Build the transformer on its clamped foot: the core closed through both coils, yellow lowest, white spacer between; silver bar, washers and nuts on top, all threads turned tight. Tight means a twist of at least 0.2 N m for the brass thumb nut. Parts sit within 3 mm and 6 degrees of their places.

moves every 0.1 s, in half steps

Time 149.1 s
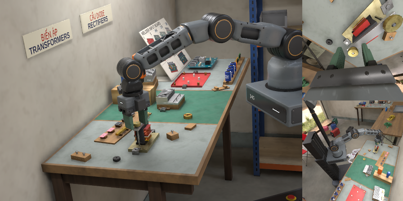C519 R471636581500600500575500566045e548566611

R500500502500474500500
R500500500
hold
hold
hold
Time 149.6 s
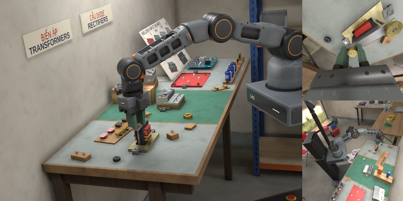C519 R471636582500600501572500570027e548566611

R498500498500546500500
R498500498500592500490
R498500498500614500500
R498498500500616502500
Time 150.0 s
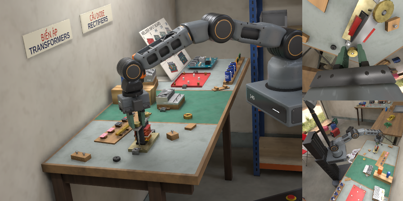C519 R471636582500600501597500525026e548566611

R498498500500616502500
R498498500500616502500
R500498498500616502500
R500498498500616502500
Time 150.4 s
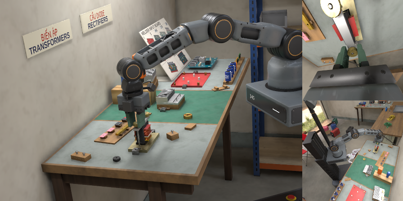C519 R471636582500600501589500454026e548566611

R500498498500614502500
R500498498500614502500
R500498500500614502500
R500498500500614500500
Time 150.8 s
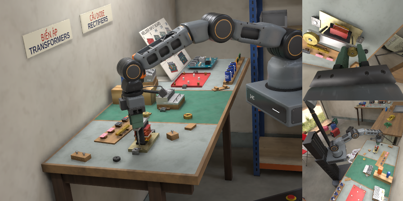C519 R471636582500600501516501401026e548566611

R500498498500614500500
R500498498500614502500
R500498498500614502500
R500498498500614500500
